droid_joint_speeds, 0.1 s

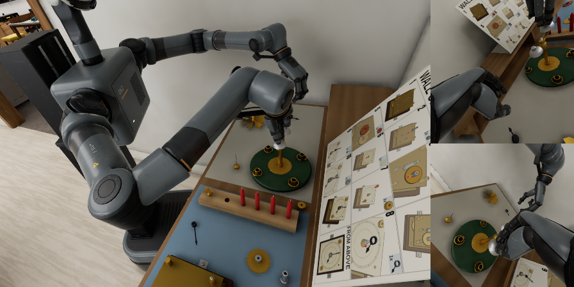R joints 54 69 -38 107 99 -72 -37, 587 -186 185, 16 -8 -98, 18 98 -5, 3, tips 17 34 123, 24 53 125, 6 55 125, -14 42 57. L joints 72 48 -57 86 83 -60 1, 682 59 164, 0 -1 -100, -64 76 -1, 26, tips 17 -25 124, 25 -68 124, 6 -68 124, -13 -40 66. Torso joints 563. Base. Camera 475 -691 629, -11 74 -66, 99 2 -14

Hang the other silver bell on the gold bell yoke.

[-0.08, -0.01, -0.03, 0.01, -0.05, 0.07, -0.04, 1.00, 0.000, 0.000, 0.000, 0.000, 0.000, 0.000, 0.000, 0.000, 0.000, 0.000, 0.000, 0.000, 0.00, -0.01, 0.00, 0.00, 0.00, 0.00, 0.01, 0.74, 0.000, 0.000, 0.000, 0.000, 0.000, 0.000, 0.000, 0.000, 0.000, 0.000, 0.000, 0.000, 0.000, 0.000, 0.000, 0.00]
